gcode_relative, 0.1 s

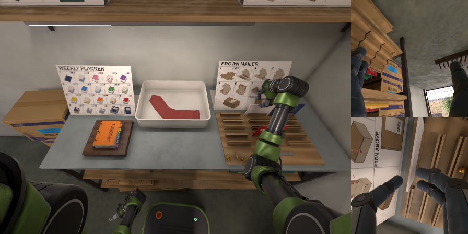R 695 -410 951, 25 -14 -96, -92 -34 -19, 20, tips 0 -19 146, 12 18 146, -12 19 146. L 159 365 461, 9 49 -87, -89 44 16, 126, tips 0 75 145, 12 -74 147, -12 -74 147. Base. Head 6 53. Camera 107 7 1522, 60 6 -80, 10 -100 0

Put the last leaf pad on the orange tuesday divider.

T1 G91 G1 X1.8 Y-6.3 Z-3.4 A2.1 B3.0 C-2.8 S20.7
